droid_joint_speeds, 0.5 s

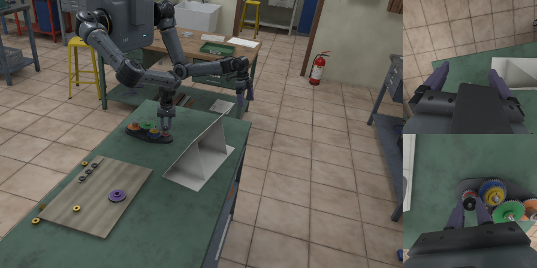R joints 71 11 -111 100 -69 -23 43, 324 -20 83, 0 0 -100, -71 -71 0, 28. L joints 24 0 11 92 -7 -96 -3, 609 310 226, 34 0 -94, 0 -100 0, 94. Torso joints 611. Base. Camera 1355 -1163 1031, -48 69 -54, 79 61 8

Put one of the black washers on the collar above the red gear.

[-0.01, 0.00, -0.01, -0.02, 0.02, -0.01, -0.02, 0.56, 0.00, 0.00, 0.00, 0.00, 0.00, 0.00, 0.00, 0.00, 0.000, 0.000, 0.000, 0.000]
